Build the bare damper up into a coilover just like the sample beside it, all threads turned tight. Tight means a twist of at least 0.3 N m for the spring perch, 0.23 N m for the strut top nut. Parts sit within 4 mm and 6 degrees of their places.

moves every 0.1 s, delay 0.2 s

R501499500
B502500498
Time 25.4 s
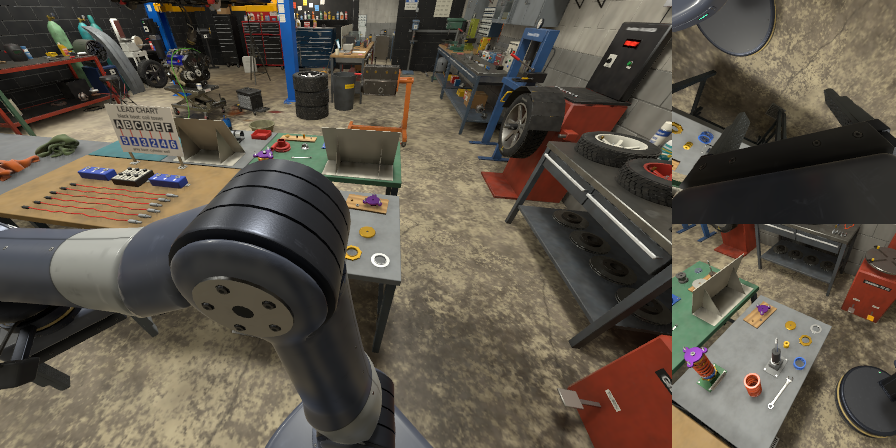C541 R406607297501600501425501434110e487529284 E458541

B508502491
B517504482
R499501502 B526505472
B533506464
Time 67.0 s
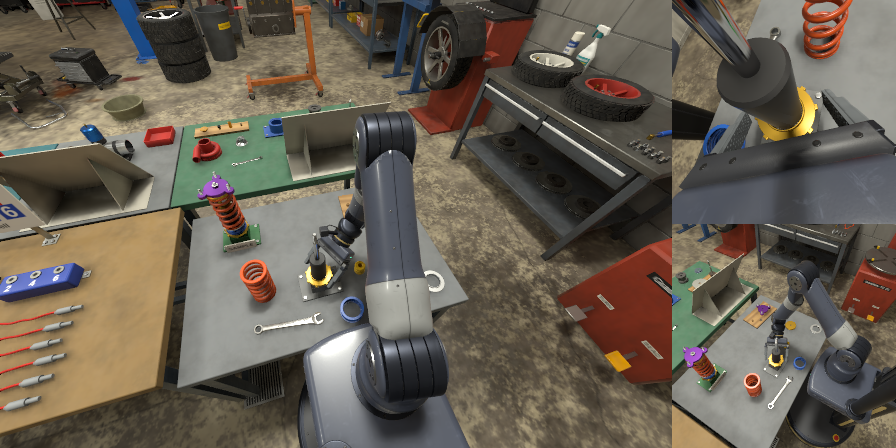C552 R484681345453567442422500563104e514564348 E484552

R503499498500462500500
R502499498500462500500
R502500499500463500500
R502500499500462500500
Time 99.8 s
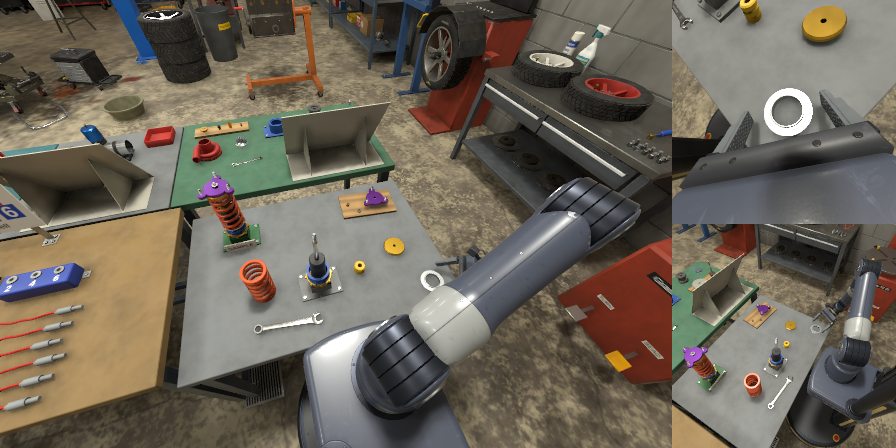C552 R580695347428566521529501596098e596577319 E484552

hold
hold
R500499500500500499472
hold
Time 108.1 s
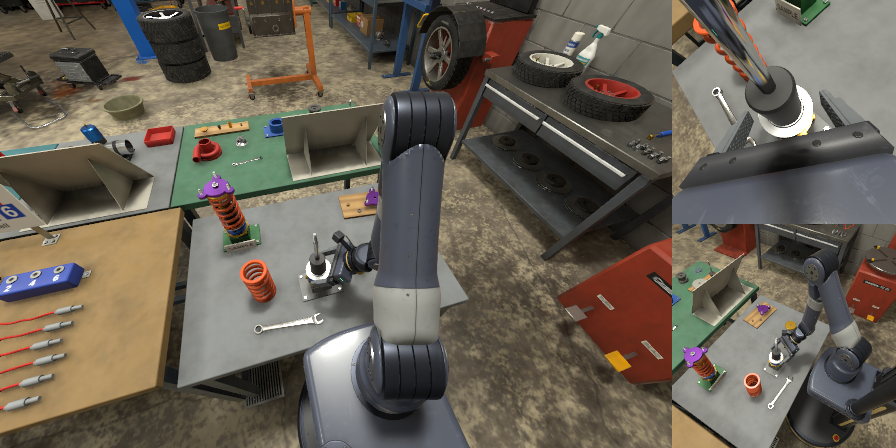C552 R487672346428567519526500597098e529548336 E484552

R542497500
R544506508
R543515515
R541520519
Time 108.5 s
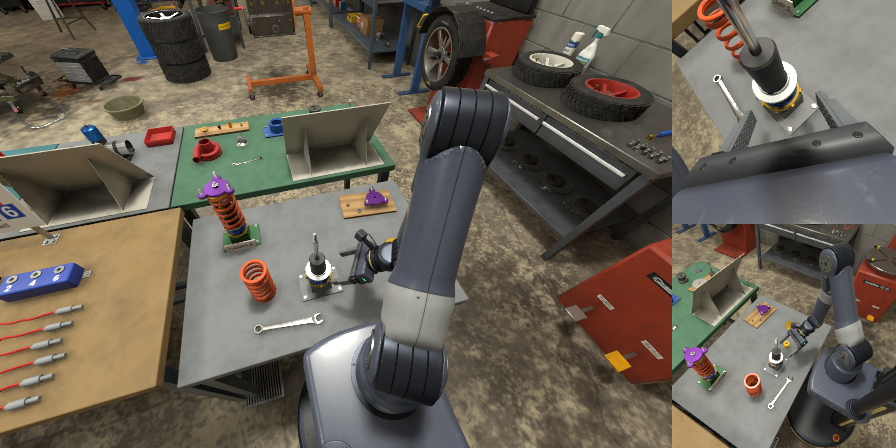C552 R504670346428566519526500597080e545547332 E484552

R538521520
R534519518500501499500
R525515513
R515509508
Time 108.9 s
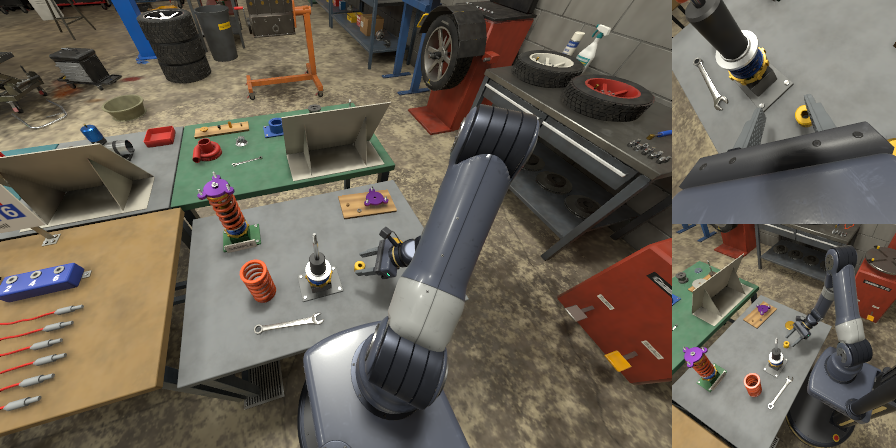C552 R520679354428567519526501597058e559556335 E484552

R507504504
hold
hold
hold
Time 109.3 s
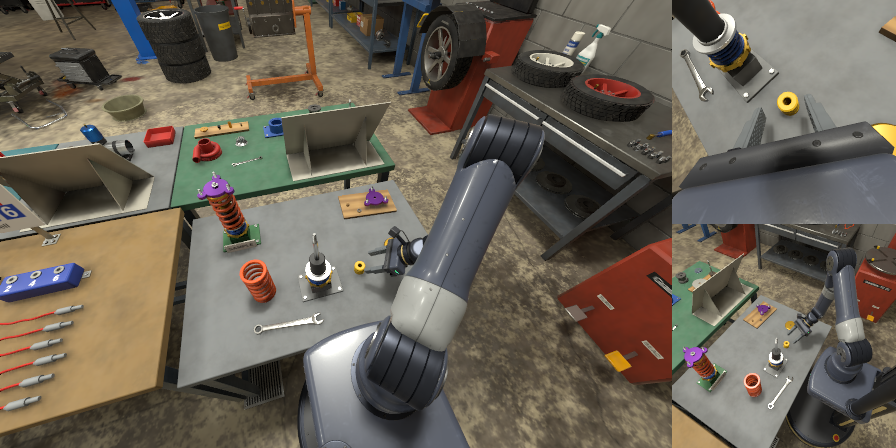C552 R525682357428567519526500596058e562558336 E484552

hold
hold
R499499499
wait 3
R495504501
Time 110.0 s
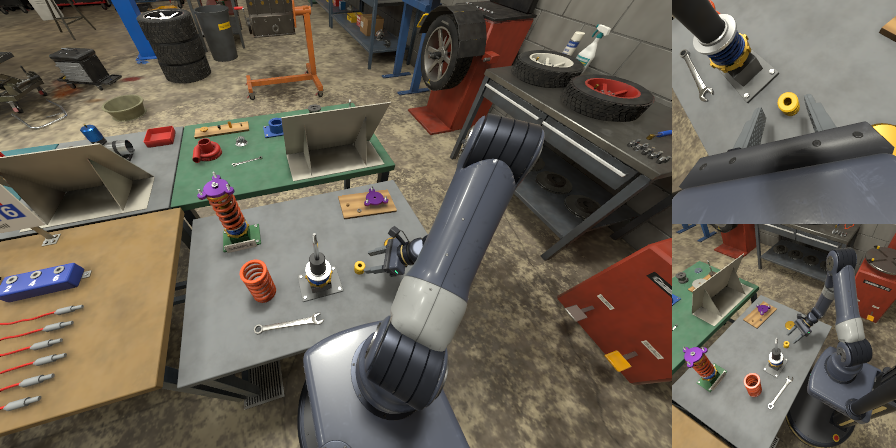C552 R524682357428567519526500596058e561558336 E484552

R490509503
R485515504
R484519505
R489520504
R495517502
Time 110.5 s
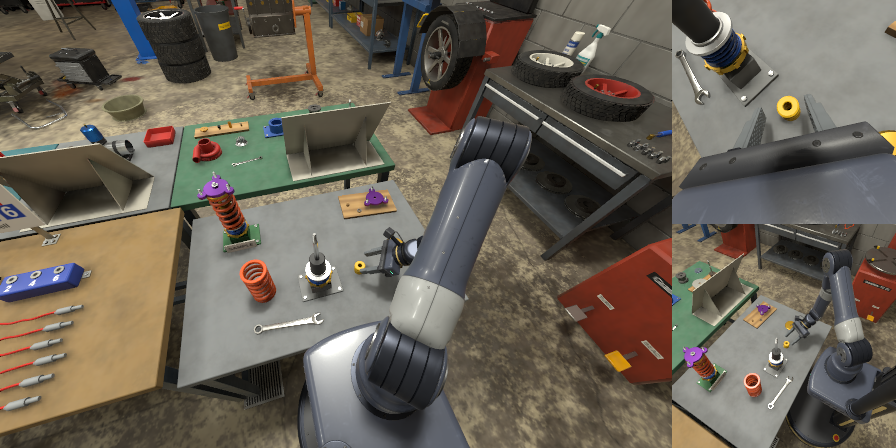C552 R519687358428567519526501596058e558564342 E484552

R499514500
R500511499
R500506499
hold
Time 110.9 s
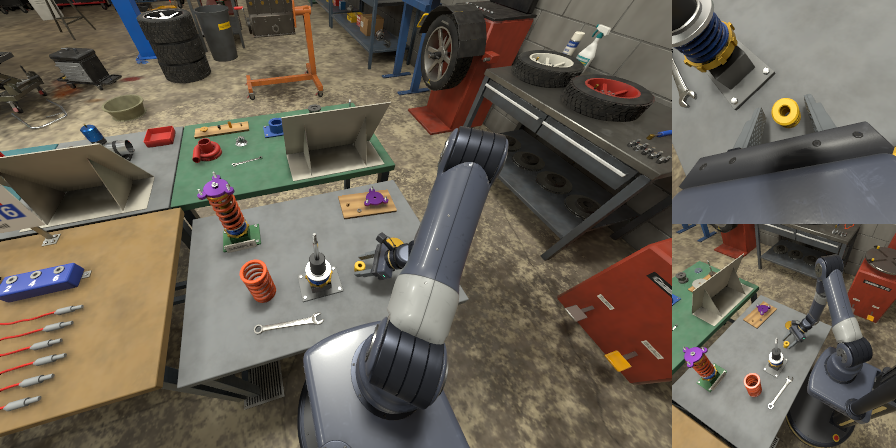C552 R517694359428567519526500596058e559570346 E484552

hold
R500500500500500500471
hold
hold
R500499499
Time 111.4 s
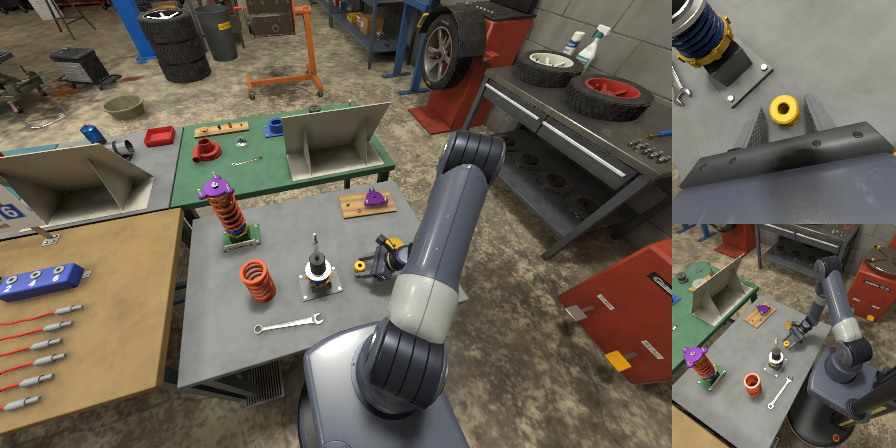C552 R517695359428567519526500596054e559571347 E484552

hold
hold
hold
hold
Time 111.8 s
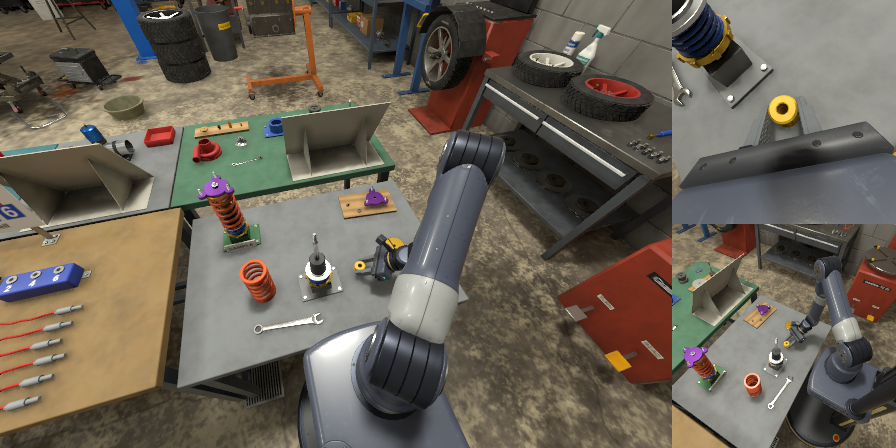C552 R517695359428567519526500596037e559571347 E484552

R500490499
R499480499
R497468497
R494458494
R492453492
